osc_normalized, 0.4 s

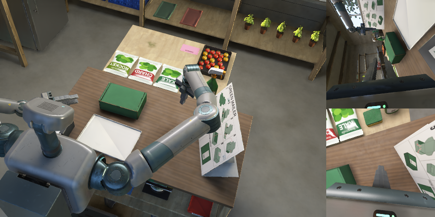R 740 -323 141, 8 8 -99, -39 -91 -10, 0. L 508 196 187, 69 -71 -16, -12 10 -99, 25. Base. Camera -430 -503 1529, 61 15 -78, 32 -95 7

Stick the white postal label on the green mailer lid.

[0.000, 0.000, 0.000, 0.000, 0.000, 0.000, 1.00, -0.005, 0.008, 0.004, -0.004, -0.006, -0.006, 0.61, 0.000, 0.000, 0.000]
